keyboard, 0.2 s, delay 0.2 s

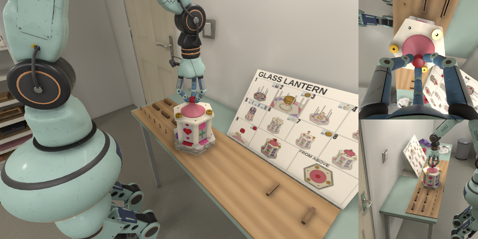R 26 298 555, 0 100 0, 96 0 28, 23, tips 0 -19 146, 17 10 146, -17 10 146. Base. Camera 513, -4 58 81, 100 7 0

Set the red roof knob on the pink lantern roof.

> z8 thumb 0 -1 0 index 1 1 0 middle -1 1 0
